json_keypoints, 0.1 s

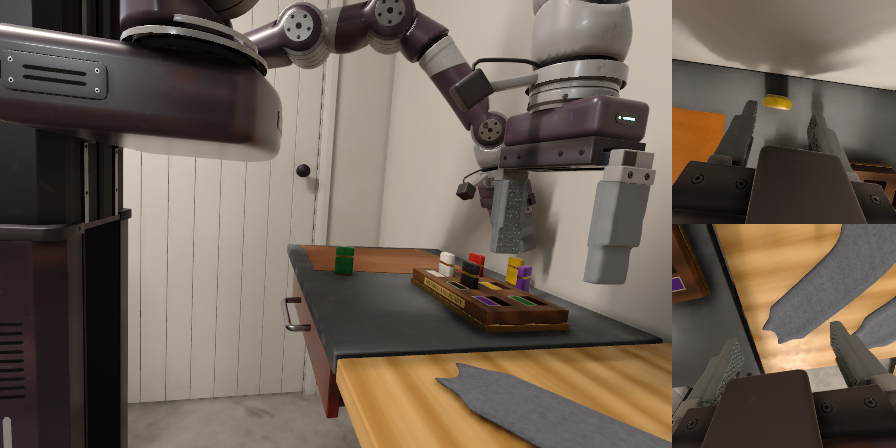R 375 -315 931, 0 0 -100, 0 -100 0, 94. L 621 0 892, 37 -2 -93, -5 -100 0, 56. Base. Camera 122 -559 978, 23 97 -12, 97 -23 7
{"right": {"points": [374.8, -315.4, 1051.5, 374.6, -258.4, 931.5, 374.5, -372.4, 931.4]}, "left": {"points": [575.8, 2.3, 1003.0, 618.9, -37.8, 891.8, 622.5, 37.8, 891.7]}, "base": [0.0, 0.0, 0.000]}

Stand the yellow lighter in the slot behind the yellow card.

{"right": {"points": [375.0, -315.1, 1051.4, 374.8, -258.3, 931.3, 374.8, -372.3, 931.5]}, "left": {"points": [585.5, 7.0, 991.0, 628.8, -33.1, 879.8, 632.3, 42.5, 879.7]}, "base": [0.1, 0.0, 0.000]}
